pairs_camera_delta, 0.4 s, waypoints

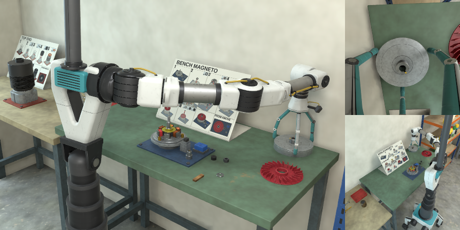R 503 114 1740, -1 92 38, -95 11 -30, 161, tips 0 -86 199, 76 44 200, -76 44 200. Base. Camera 791, 1 -92 -38

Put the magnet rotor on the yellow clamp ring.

position x=+0 y=+11 z=+5 rotation rx=+0.1 ry=+0.1 rz=-0.1 grip=-23 thumb thumb_x=+0 thumb_y=+18 thumb_z=+2 index index_x=-19 index_y=-11 index_z=+3 middle middle_x=+19 middle_y=-12 middle_z=+3 | base forward=+0 left=+0 turn_left=+0.0
